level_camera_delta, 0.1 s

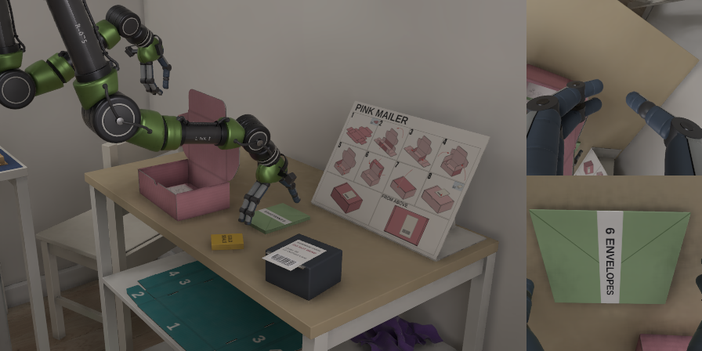R 23 661 1515, 0 100 0, -72 0 -69, 126, tips 0 -94 133, 12 92 134, -12 92 134. L -303 419 1884, 20 97 14, 48 -22 85, 25, tips 0 22 145, 12 -20 147, -12 -21 147. Base. Camera 1481, 0 35 94, 100 0 0

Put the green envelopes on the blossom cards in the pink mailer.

R500507500500500500500t500500500i500501499m500501499 L500500500500500500501t500500500i500500500m500500500 B500500500
